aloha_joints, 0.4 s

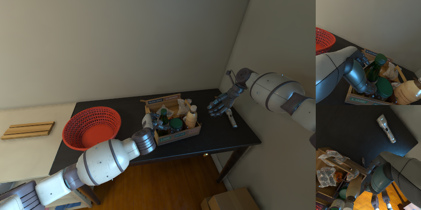R joints 82 33 -78 50 102 -86 78, 802 -219 937, -39 80 -46, 19 -42 -89, 36, tips 21 30 153, 30 86 155, 6 86 155. L joints 35 35 -52 112 -14 -63 131, 693 69 904, 58 -56 -59, -69 -72 0, 79, tips 22 -8 153, 30 -107 155, 6 -107 154. Torso joints 547. Base. Head 8 42. Camera 140 12 1533, 74 10 -67, 14 -99 0
[0.606, 0.617, -0.904, 1.956, -0.243, -1.092, 2.291, 0.66, 0.022, -0.008, 0.153, 0.030, -0.107, 0.155, 0.006, -0.107, 0.154, 1.435, 0.578, -1.361, 0.873, 1.777, -1.497, 1.358, 0.30, 0.021, 0.030, 0.153, 0.030, 0.086, 0.155, 0.006, 0.086, 0.155, 0.547, 0.000, 0.000, 0.000, 0.140, 0.732]

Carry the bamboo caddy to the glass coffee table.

[0.598, 0.637, -0.896, 1.988, -0.234, -1.102, 2.288, 0.66, 0.022, -0.008, 0.153, 0.030, -0.108, 0.155, 0.006, -0.107, 0.154, 1.435, 0.580, -1.361, 0.877, 1.777, -1.497, 1.360, 0.30, 0.021, 0.030, 0.153, 0.030, 0.086, 0.155, 0.006, 0.086, 0.155, 0.547, 0.000, 0.000, 0.000, 0.140, 0.732]
